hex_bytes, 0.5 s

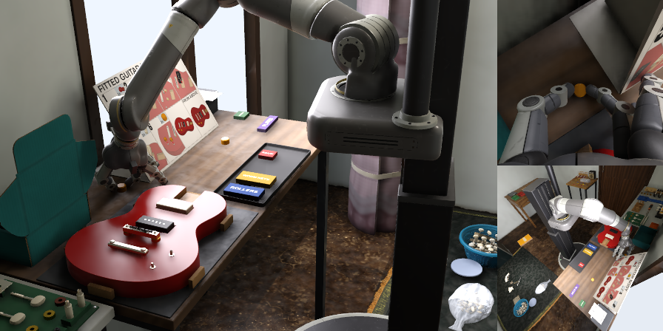R -367 829 1577, -24 88 40, 86 1 51, 20, tips 0 -23 175, 30 111 168, 0 20 177, -30 111 168. Base. Camera 855, -1 45 89, 100 3 0

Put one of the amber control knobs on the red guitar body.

85C7F76A6800800800F758008008008007A782580080080080078B84E800800800
